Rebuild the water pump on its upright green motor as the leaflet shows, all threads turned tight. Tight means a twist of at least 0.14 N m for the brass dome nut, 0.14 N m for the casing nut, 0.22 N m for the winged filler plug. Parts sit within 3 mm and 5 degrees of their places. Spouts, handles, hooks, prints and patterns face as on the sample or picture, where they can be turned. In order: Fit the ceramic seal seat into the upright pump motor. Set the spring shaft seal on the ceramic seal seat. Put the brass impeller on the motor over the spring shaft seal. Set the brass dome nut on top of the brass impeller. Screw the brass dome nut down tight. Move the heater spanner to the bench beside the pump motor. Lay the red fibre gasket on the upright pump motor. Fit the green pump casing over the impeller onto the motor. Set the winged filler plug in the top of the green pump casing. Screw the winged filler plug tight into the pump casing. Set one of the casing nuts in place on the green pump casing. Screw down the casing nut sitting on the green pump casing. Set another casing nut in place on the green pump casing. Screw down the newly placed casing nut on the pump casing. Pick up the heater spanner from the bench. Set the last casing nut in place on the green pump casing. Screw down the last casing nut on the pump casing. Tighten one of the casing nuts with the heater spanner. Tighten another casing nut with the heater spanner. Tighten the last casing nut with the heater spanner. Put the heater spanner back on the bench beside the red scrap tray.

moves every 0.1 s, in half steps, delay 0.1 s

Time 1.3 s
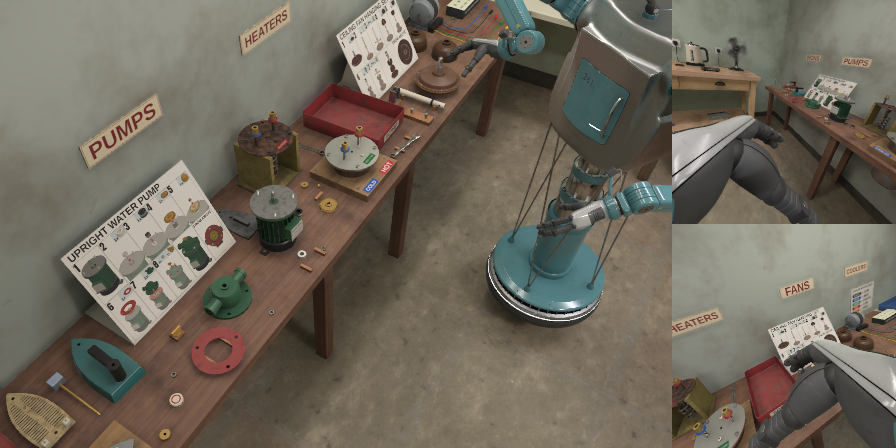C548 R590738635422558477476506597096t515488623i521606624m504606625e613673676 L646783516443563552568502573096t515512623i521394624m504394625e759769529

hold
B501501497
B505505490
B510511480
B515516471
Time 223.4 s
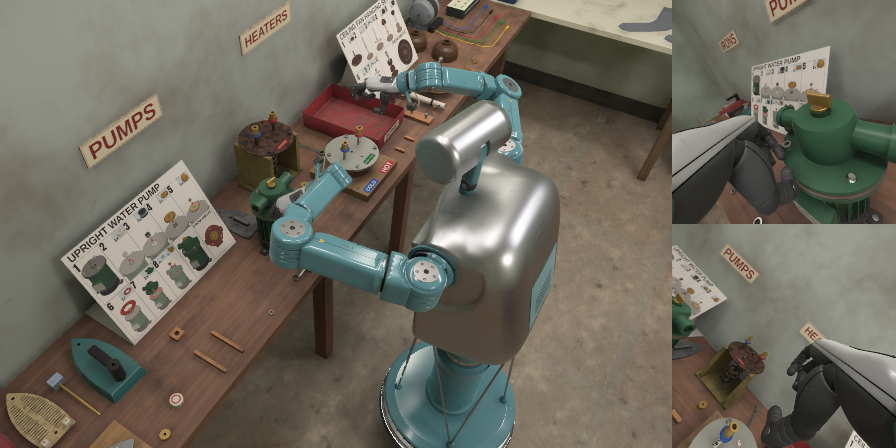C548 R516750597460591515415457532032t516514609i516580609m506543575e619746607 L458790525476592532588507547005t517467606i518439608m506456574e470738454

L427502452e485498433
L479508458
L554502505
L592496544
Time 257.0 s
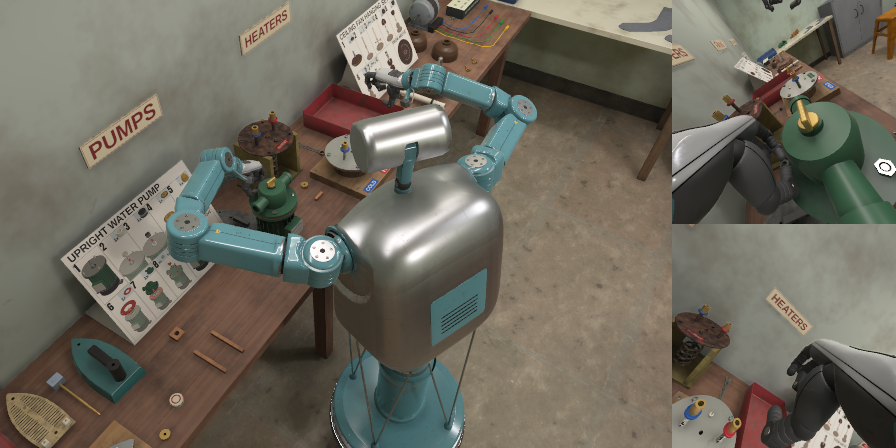C548 R525750610468591528433457561032t516514609i516580609m506543575e624746581 L437789547513599495462500407003t517466606i519442608m507455562e413736457

L498502502500516500500t500494497i501507496
L496500501t500493496i502508495
L496498501t500492496
Lt500491496i502510495
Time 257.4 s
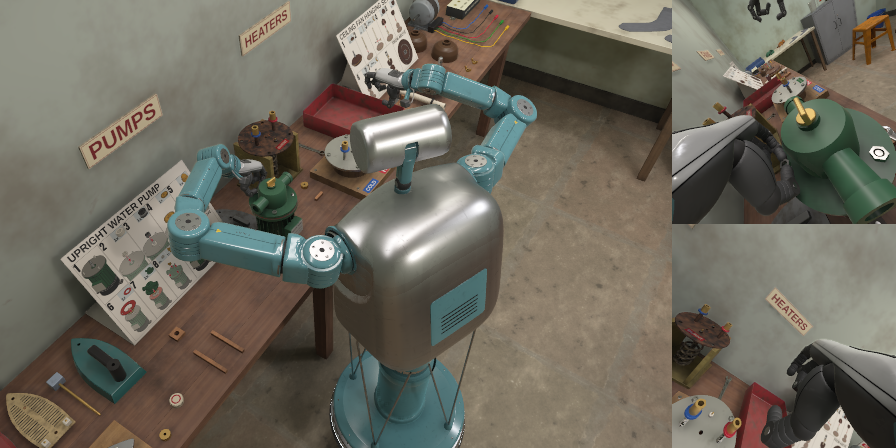C548 R525750610468591528433458561032t516514609i516580609m506543575e624746581 L437789547513599494452501412003t518466606i519442608m507455562e413738459

hold
hold
hold
L500500500t500493497i500507496
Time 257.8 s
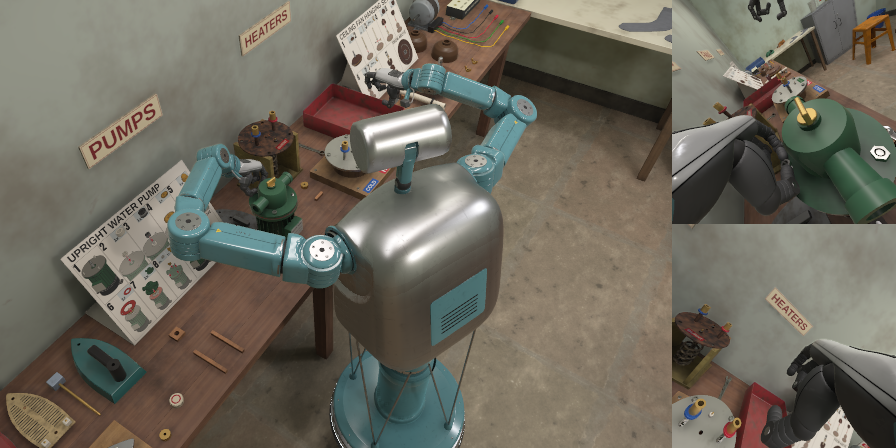C548 R525750610468591528433458561032t516514609i516580609m506543575e624746581 L437789547513599494452501412002t518466606i520443608m507455562e413738459

Lt500498499i500502499
L502500498t500501500i500499500
L502500498498500498500t500502500
L498502502496502489500t500503501i500498500
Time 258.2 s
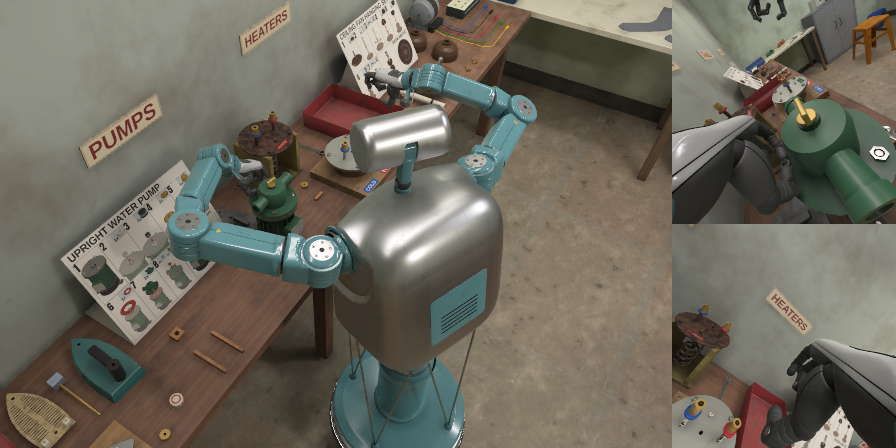C548 R525750610468591528433458561032t516514609i516580609m506543575e624746581 L437789547513599494452501412003t518466606i520442608m507455562e413738459

L491504507493504481500t500502500
L478504513491504468500
L473504516490504462500t500499500i500498500m500500501
L480504513494502475500t500499500i499498500m500501505
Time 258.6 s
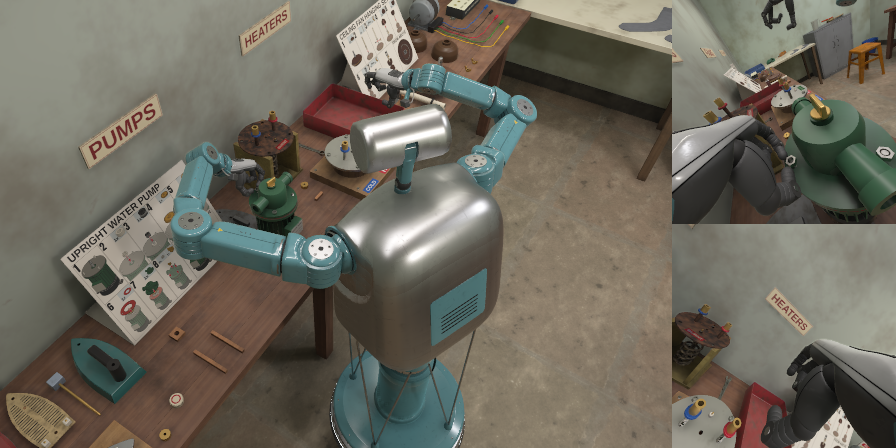C548 R525750610468591528433458561032t516514609i516580609m506543575e624746581 L435789548530595488451504413006t518469606i520440608m507455562e413741463

L489502506497500491500i498499500m500502507
L496498501m500502508
L498500500500500500500m500500506
Lm500500505
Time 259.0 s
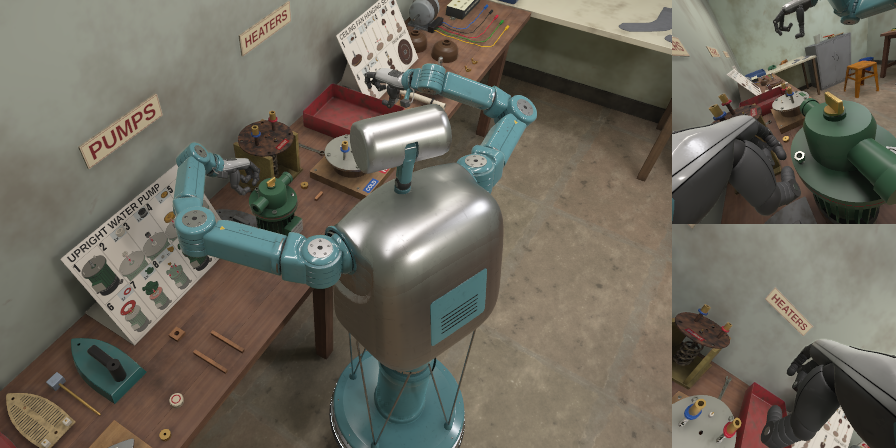C548 R525750610468591529433457561032t516514609i516580609m506543575e624746581 L433790549537592486451506413005t518468606i518439608m507457570e414745467

hold
hold
L487502478e495494481
L477506458e490494462
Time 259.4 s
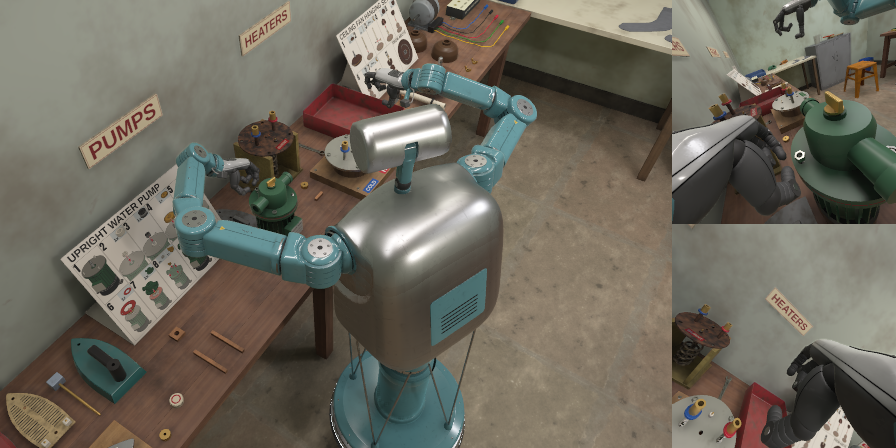C548 R525750610468591528433458561032t516514609i516580609m506543575e624746581 L433790549537592486451506413005t518468606i518439608m507457574e414745467

L493504458
L521502481
L548498538
L557500586
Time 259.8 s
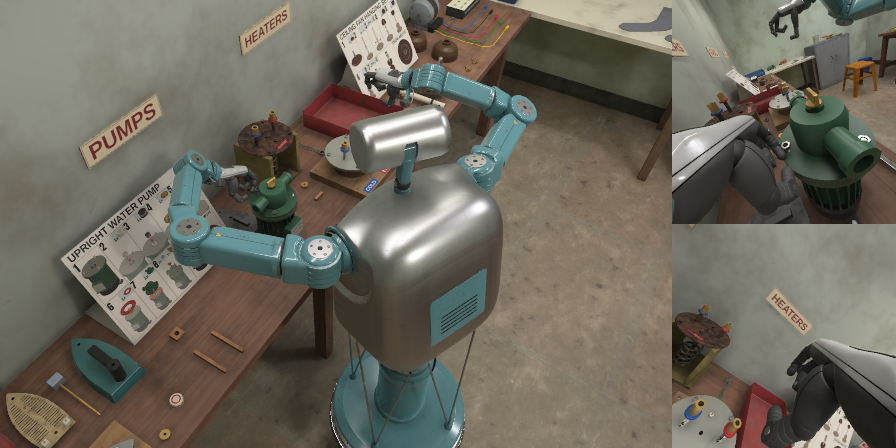C548 R525750610468591528433458561032t516514609i516580609m506543575e624746581 L433790543537592486451506413004t518468606i518440608m507457574e412744460

L534500578i499498500
L494504536
L455500466e492496472
L443500414e476494423
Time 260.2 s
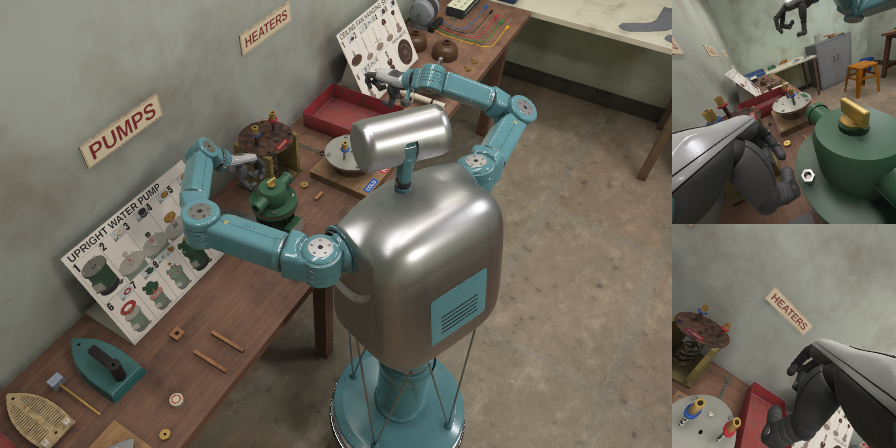C548 R526750610468591528433458561032t516514609i516580609m506543575e624746581 L436790555537592485450506413005t517468606i518439607m507457574e416745473

L474500423
L515502468
L548498538
L557498586
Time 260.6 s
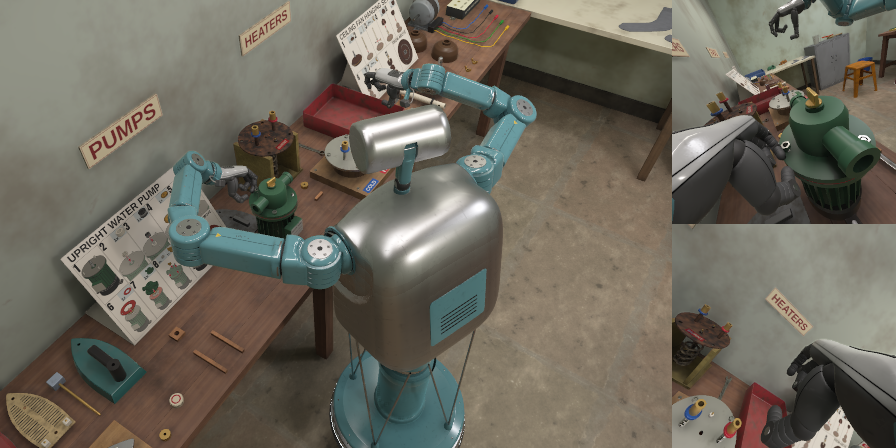C548 R525750610468591528433458561032t516514609i516580609m506543575e624746581 L433791543537592486451506413005t518468606i518439607m507457574e412744460

L534500578i500498501
L497506542e515500543
L460506473t500497498e494496477
L443498414t500499500
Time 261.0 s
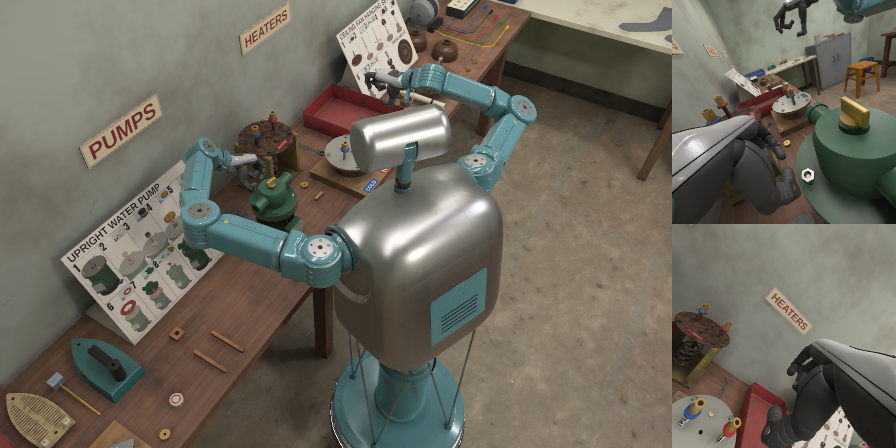C548 R526750611468591528433458561032t516514609i516580609m506543575e624746581 L437791555537592485450506413005t517468607i518438607m507457574e416745473

L471500420
L515500468
L550500541
L557498586e519496580
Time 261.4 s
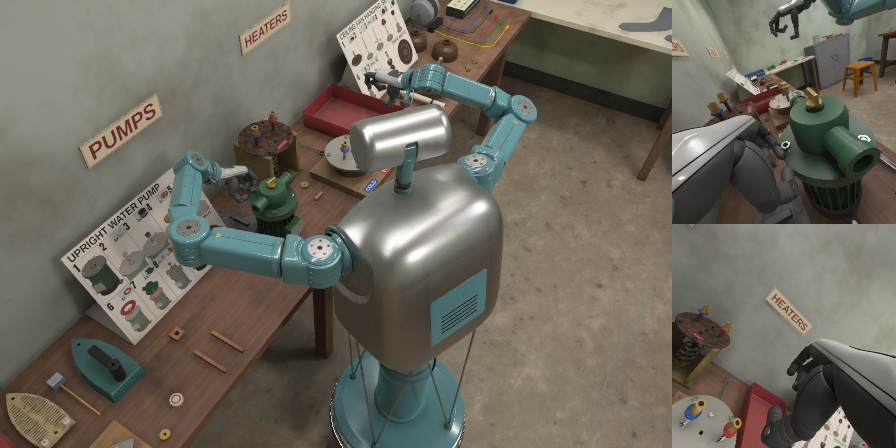C548 R525750610469591528433458561032t516514609i516580609m506543575e624745580 L433791543537592486451506413004t517467607i518439607m507457574e413744460

L534500577e522496579
L494502537
L455500466
L443500414
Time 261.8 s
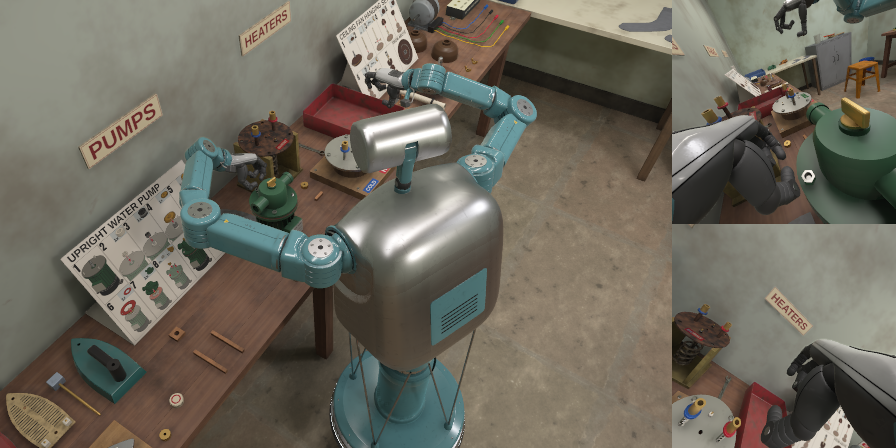C548 R526750610468591528433458561032t516514609i516580609m506543575e624746581 L437790555537592485450506413005t517467607i518438607m507457574e416744473

L472500422
L515500470
L548500538e507492532
L557500586e521492581
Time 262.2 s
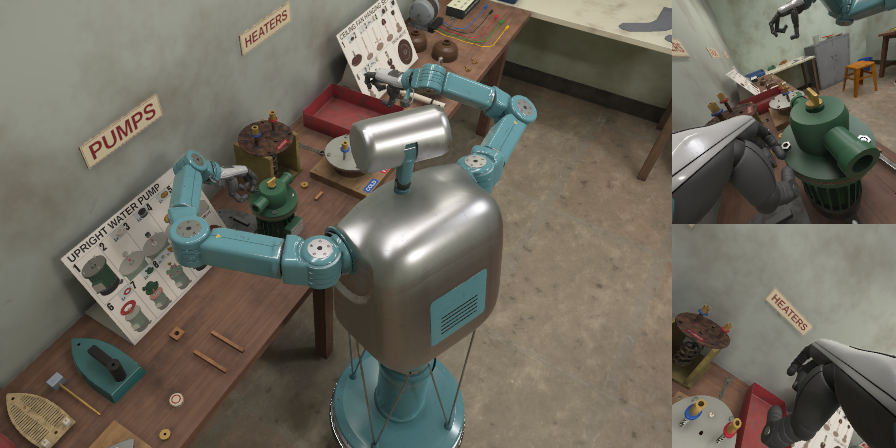C548 R525750610468591528433457561032t516514609i516580609m506543575e624746581 L433790543537592486451506413004t517467607i518439607m507457574e412745460

L534500577e523498581
L494502536
L453500466
L443500416
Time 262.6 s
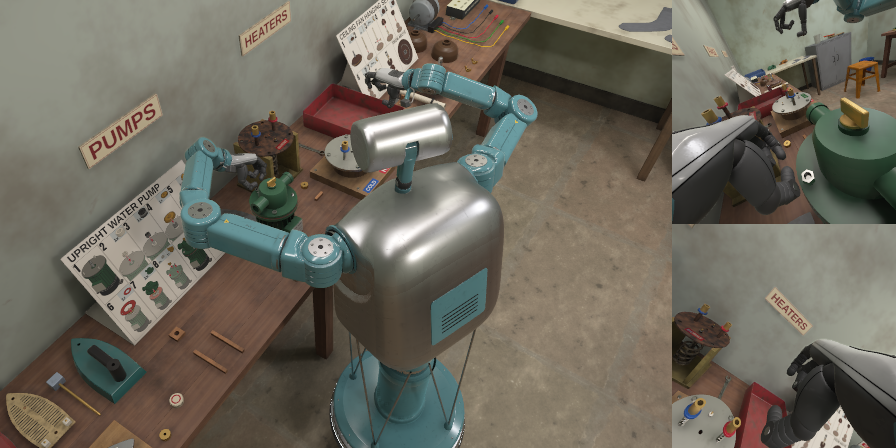C548 R526750610468591528433458561032t516514609i516580609m506543575e624745580 L437790555537592485450506413005t517467607i518438607m507457574e416744473

L474500423
L517500468
L548500538e506490527
L557500586e520490578
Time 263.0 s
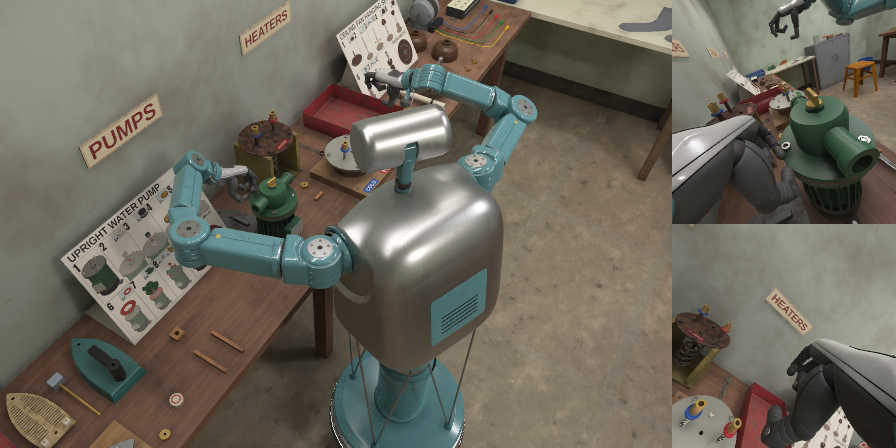C548 R525750610468591528433458561032t516514609i516580609m506543575e624745580 L433790543537592486451507413004t517467607i518440607m507457574e413745460

L536500579i499497502
L494502536
L453500466
L443500416
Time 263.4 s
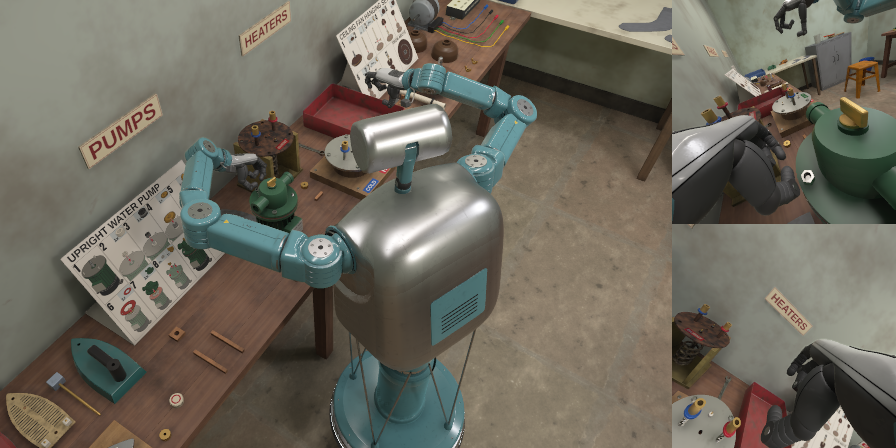C548 R526750610468591528433457561032t516514609i516580609m506543575e624746581 L437790555537592485450506413005t517467607i518438608m507457574e416744473

L474500423
L517498468e494492465
L548500538e507490532
L557500586e520496578
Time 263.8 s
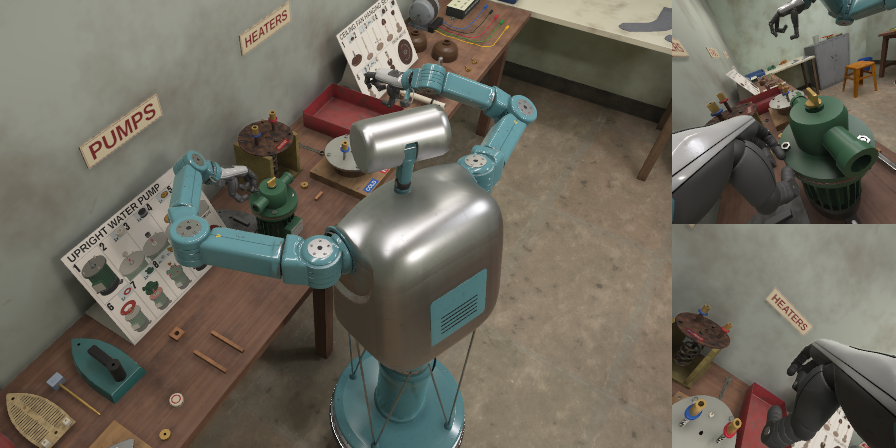C548 R525750610468591529433457561032t516514609i516580609m506543575e624746581 L433790543537592486451506413004t517467607i518439607m507457574e413745460

L534500578e522502579
L494502537
L455500466
L443500414
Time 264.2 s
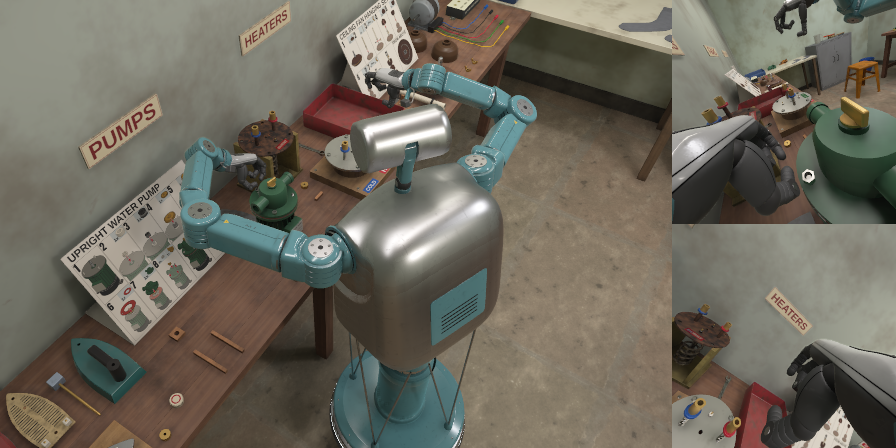C548 R526750610468591528433458561032t516514609i516580609m506543575e624746581 L436790555537592485450506413005t517467607i518438608m507457574e416744473

L474500423
L517500468
L548500538e507490532
L557500586e521490582
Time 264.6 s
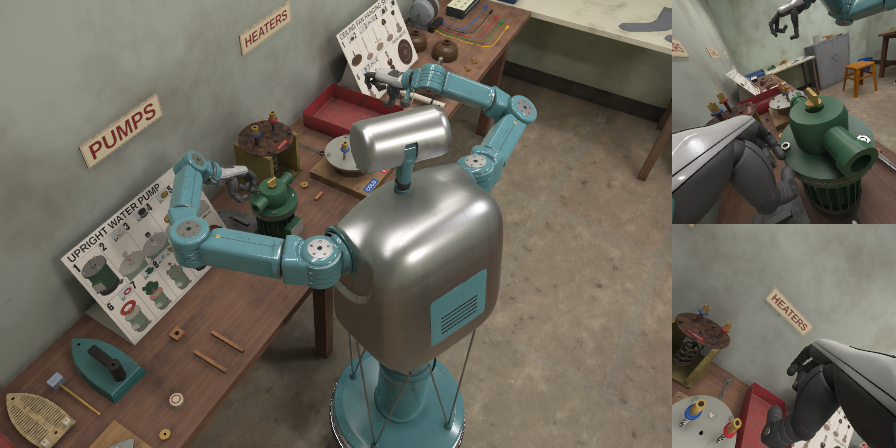C548 R525750610468591528433457561032t516514609i516580609m506543575e624746581 L433791543537592486451506413004t517467607i518440607m507457574e412745460

L536500579
L494502537
L455500466
L443500414
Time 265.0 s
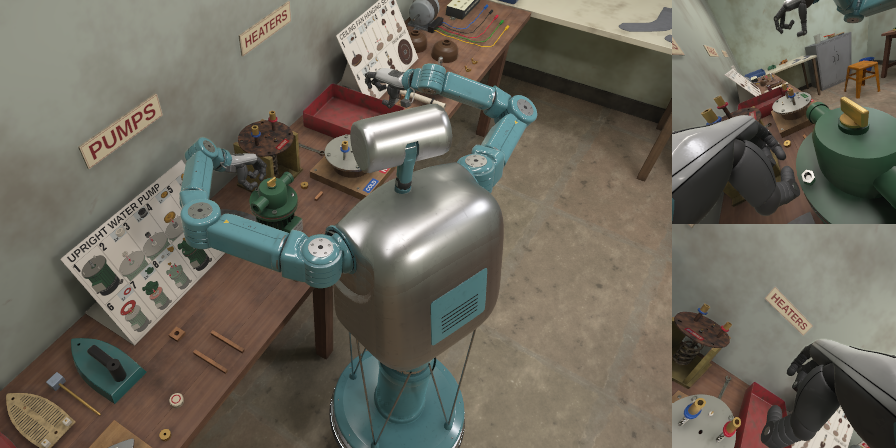C548 R526750610468591528433458561032t516514609i516580609m506543575e624746581 L436790555537592485450506413005t517467607i518438608m507457574e416745473

L474500423
L515500470
L548500538e507490532
L557500586e521490581
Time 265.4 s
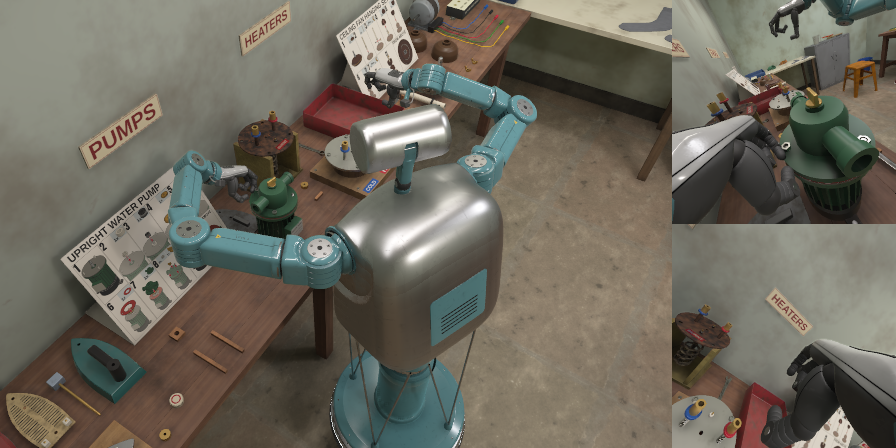C548 R525750610468591528433458561032t516514609i516580609m506543575e624746581 L433791543537592486451506413004t517467607i518440607m507457574e412745460

L536500579
L496502538
L453500466
L443500414
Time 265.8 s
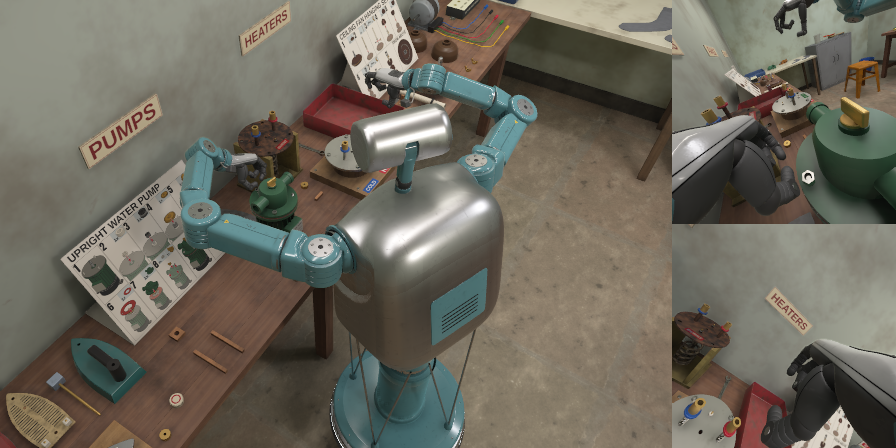C548 R526750610468591528433458561032t516514609i516580609m506543575e624745581 L437790555537592485450506413005t517467607i518438608m507457574e416745473

L474500423
L515500468
L548500538e507490534
L557500586e520490578
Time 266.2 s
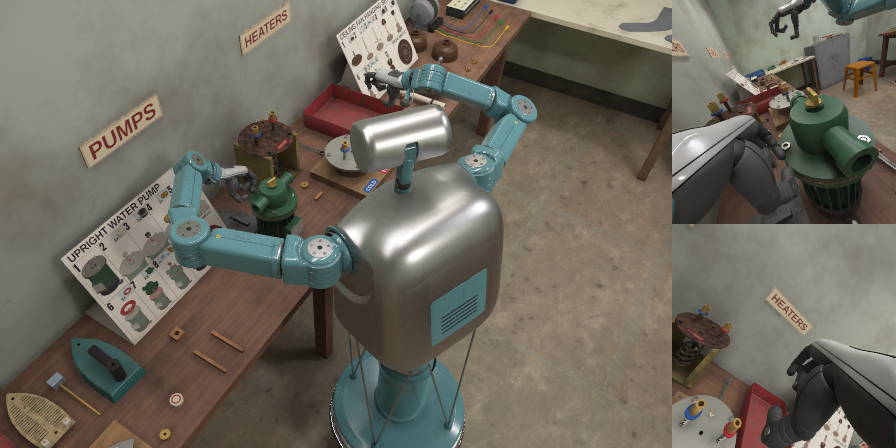C548 R525750610468591528433458561032t516514609i516580609m506543575e624745580 L433791543537592486451506413004t517467607i518440607m507457574e413745460

L536500579
L499504540t501499499
L457500469
L443500414
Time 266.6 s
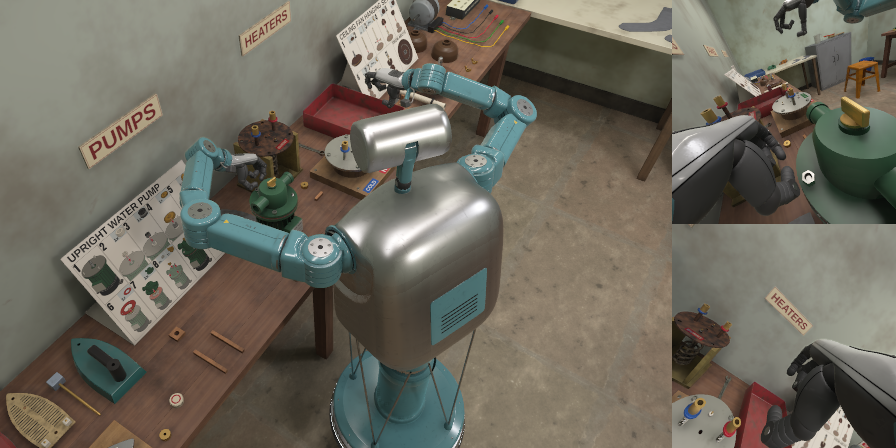C548 R526750611468591528433458561032t516514609i516580609m506543575e624746581 L437790555537592485450506413005t517467607i518438608m507457574e416745473

L472500422
L515500468
L548500538e507490530
L557500586e521490581
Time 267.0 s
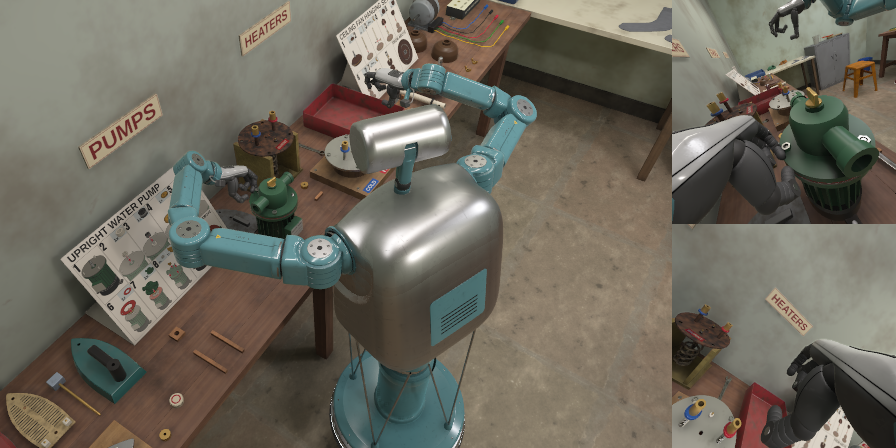C548 R525750610468591528433458561032t516514609i516580609m506543575e624746581 L433791543537592486451507413004t518468606i518440607m507457574e412745460

L534500578
L503502545
L485500518
L491500505
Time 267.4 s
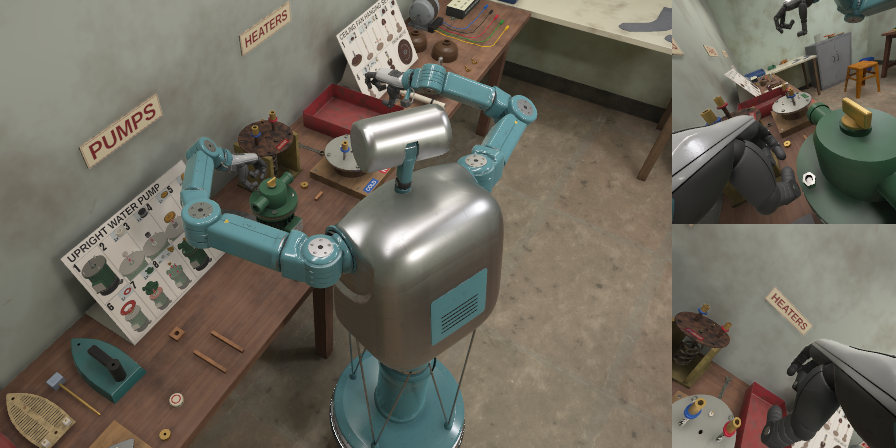C548 R526750610469591528433458561032t516514609i516580609m506543575e624746581 L437790556537592485451506413005t518468606i518438608m507457574e416745474

hold
hold
hold
L470500448
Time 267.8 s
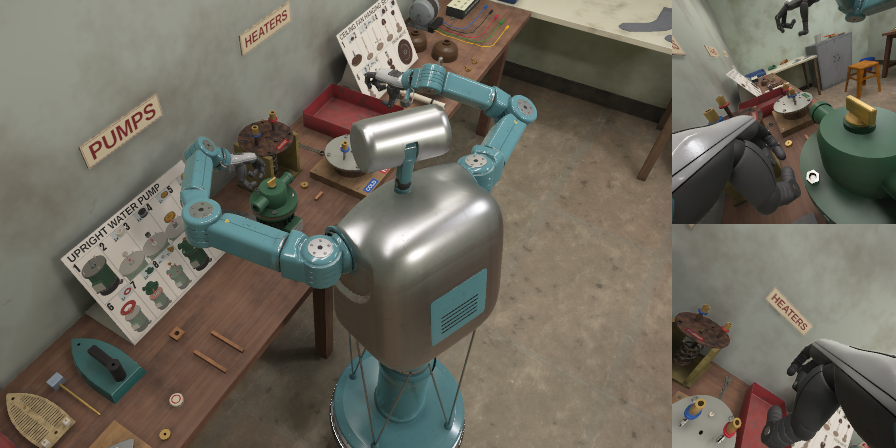C548 R525750610468591528433458561032t516514609i516580609m506543575e624746581 L437791557537592486451506413005t518468606i518438608m507457574e417745474

L449500404
L471500416
L515500468e493492466
L548500540e507490532
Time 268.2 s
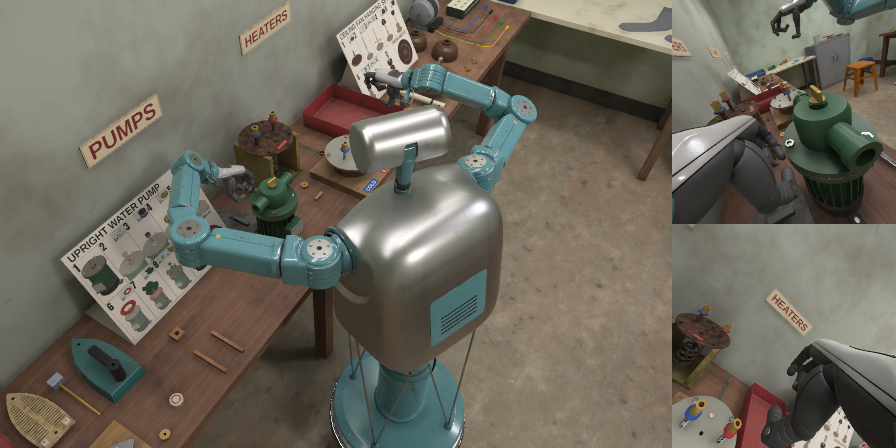C548 R525750610468590529433457561032t516514609i516580609m506543575e624746581 L431791542537592486451507413005t518468606i518438608m507457574e413746461

L557500586e520494578
L536502577
L500504538
L457502469
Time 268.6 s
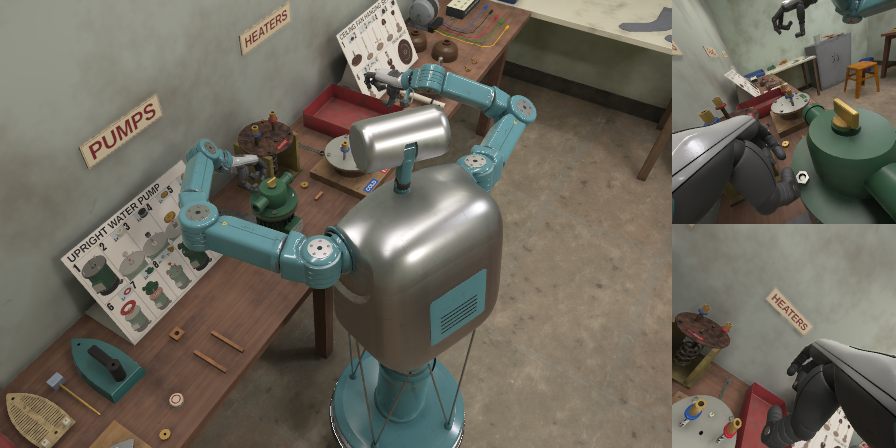C548 R525750610468591528433458561032t516514609i516580609m506543575e624746581 L438791555537592485450506413005t517468607i518438608m507457574e416744472

L443500414
L473498420
L515498468
L548500540e507492530
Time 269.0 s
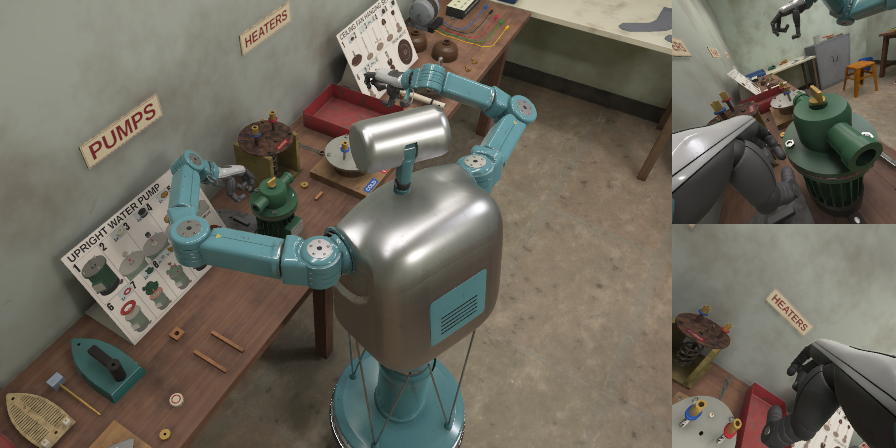C548 R525750610468590529433457561032t516514609i516580609m506543575e624746581 L431790542537592486451507413005t518468606i518438608m507457574e413745461

L557502586e521492582
L538502577
L502504539
L457502469
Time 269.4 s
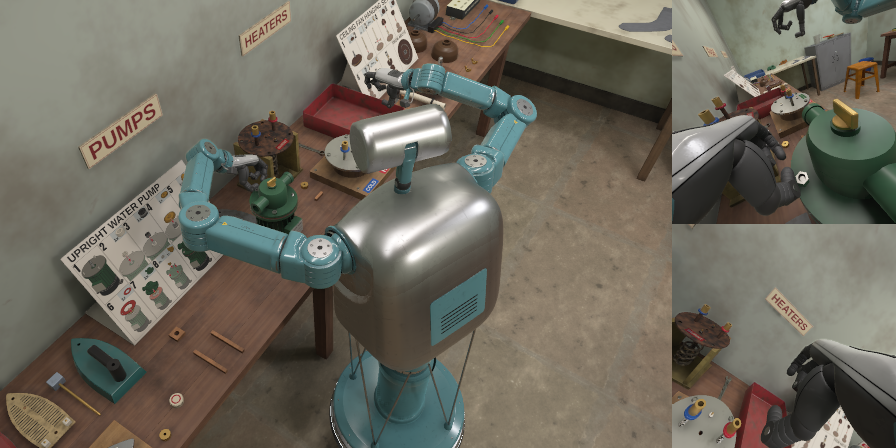C548 R526750610468591528433458561032t516514609i516580609m506543575e624746581 L439791555537592485450506413005t517468607i518438608m507457574e416745472

L441500415
L472498422
L517500468e492492464
L548500538e507490532
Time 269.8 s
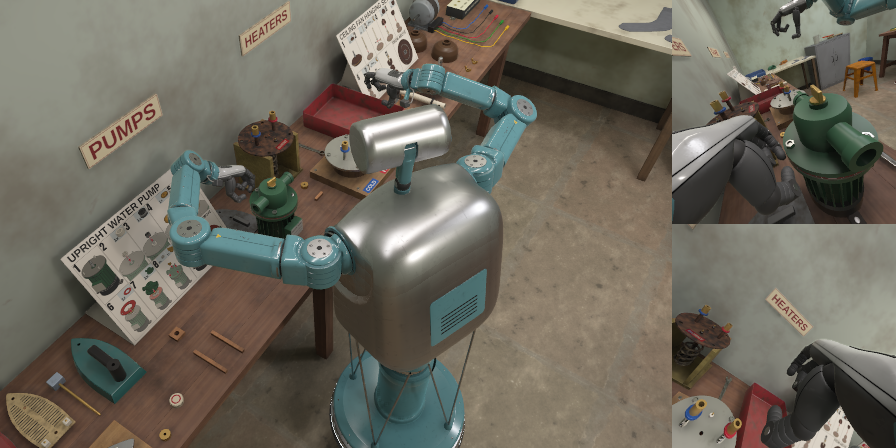C548 R525750610468591529433457561032t516514609i516580609m506543575e624746581 L431791542537592486451507413005t518468606i518438608m507457574e413746461

L557500586e521496582
L538498579
L498502536
L455502466
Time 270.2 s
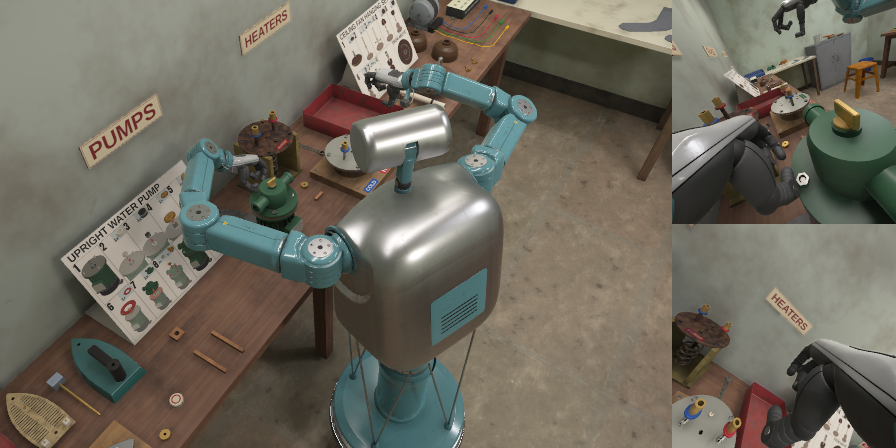C548 R526750610468591528433458561032t516514609i516580609m506543575e624746581 L439790555537592485450506413005t517468606i518439608m507457574e416745472

L443500414
L474500423
L515500470e492492464
L548500540e507490532
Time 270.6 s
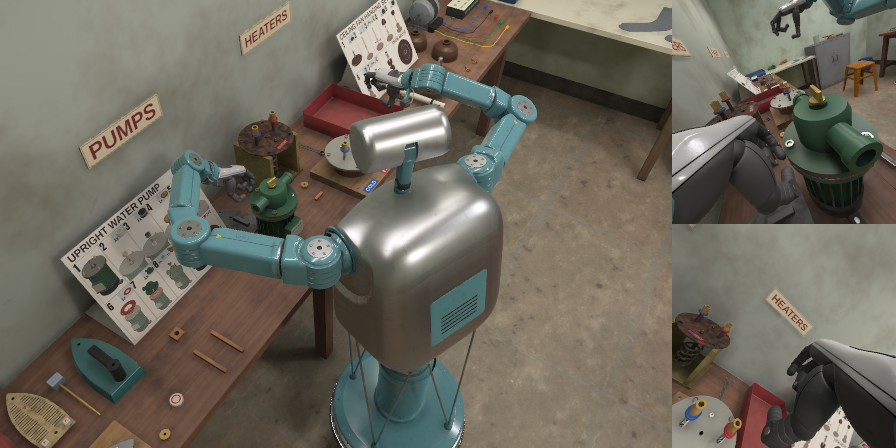C548 R525750610468590529433457561032t516514609i516580609m506543575e624745581 L431791542537592486451507413005t518468606i518438608m507457574e413746461

L557500586e521496582
L536500577
L501504543
L457502469
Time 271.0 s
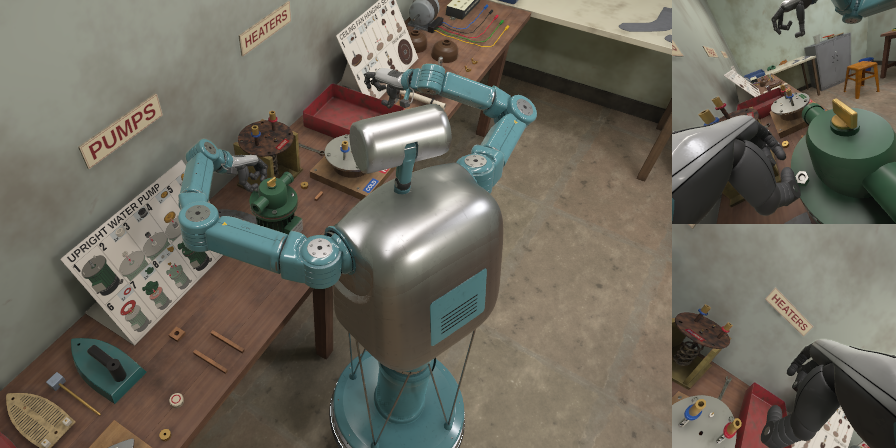C548 R526750610468591528433458561032t516514609i516580609m506543575e624745581 L439791555537592485450506413006t517468607i518438608m507457574e416745471

L441500413
L473500420
L517500470e492492464
L548500540e507490532
